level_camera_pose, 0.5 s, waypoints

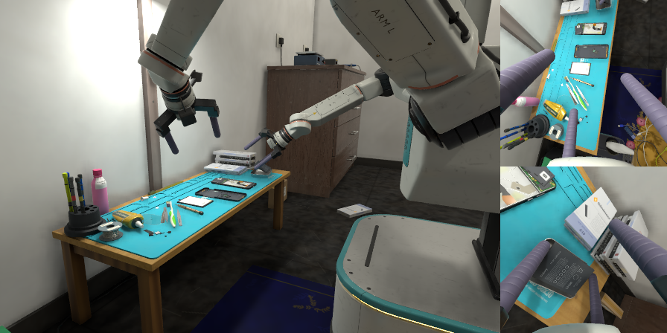R 25 300 1335, -74 64 18, -63 -77 15, 104. L -149 116 822, 6 68 73, 99 3 -11, 116. Camera 652, 0 24 97, 100 -1 0
R506575584426564518437423515104 L463529455506568573599503489116

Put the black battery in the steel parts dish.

R506579584426564518437424515102
